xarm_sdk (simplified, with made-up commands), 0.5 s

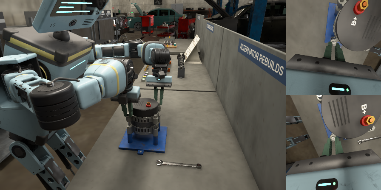R 405 -132 1001, 3 21 -98, 100 -10 1, 12. L 524 -8 1001, -2 -20 -98, -100 9 0, 12. Base. Camera 569 -884 1397, -12 92 -38, 99 12 -2
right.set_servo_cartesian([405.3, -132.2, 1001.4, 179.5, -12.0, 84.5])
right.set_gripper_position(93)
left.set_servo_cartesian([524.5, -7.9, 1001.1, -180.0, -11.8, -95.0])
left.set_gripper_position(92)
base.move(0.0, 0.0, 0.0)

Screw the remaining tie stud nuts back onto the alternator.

right.set_servo_cartesian([399.2, -128.5, 1001.3, 179.7, -12.4, 28.2])
right.set_gripper_position(0)
left.set_servo_cartesian([529.9, -12.3, 1001.0, -179.9, -11.8, -151.2])
left.set_gripper_position(0)
base.move(0.0, 0.1, 0.0)
